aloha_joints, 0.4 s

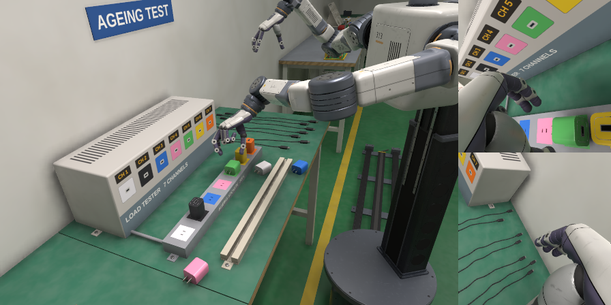R joints -27 67 69 123 84 -98 12, 356 -485 344, 0 0 -100, 100 0 0, 96, tips 15 -12 123, 21 106 124, 4 106 125, -13 107 122, -28 104 102. L joints 81 4 -100 81 37 -85 75, 612 -33 117, 11 33 -94, -99 9 -9, 54, tips 15 -12 125, 24 -81 125, 6 -81 125, -10 -40 66, -21 -39 60. Torso joints 721. Base. Camera 725 856 608, -10 -87 -49, -99 16 -7
[1.415, 0.069, -1.750, 1.411, 0.647, -1.492, 1.301, 0.56, 0.015, -0.012, 0.125, 0.024, -0.081, 0.125, 0.006, -0.081, 0.125, -0.010, -0.040, 0.066, -0.021, -0.039, 0.060, -0.478, 1.177, 1.203, 2.150, 1.458, -1.702, 0.209, 1.00, 0.015, -0.012, 0.123, 0.021, 0.106, 0.124, 0.004, 0.106, 0.125, -0.013, 0.107, 0.122, -0.028, 0.104, 0.102, 0.721, 0.000, 0.000, 0.000]

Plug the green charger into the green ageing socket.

[1.458, 0.123, -1.806, 1.490, 0.652, -1.329, 1.059, 0.57, 0.015, -0.012, 0.125, 0.024, -0.081, 0.125, 0.006, -0.081, 0.125, -0.010, -0.040, 0.066, -0.021, -0.039, 0.059, -0.479, 1.175, 1.201, 2.151, 1.456, -1.700, 0.209, 1.00, 0.015, -0.012, 0.123, 0.021, 0.106, 0.124, 0.004, 0.106, 0.125, -0.013, 0.107, 0.122, -0.028, 0.104, 0.102, 0.722, 0.000, 0.000, 0.000]
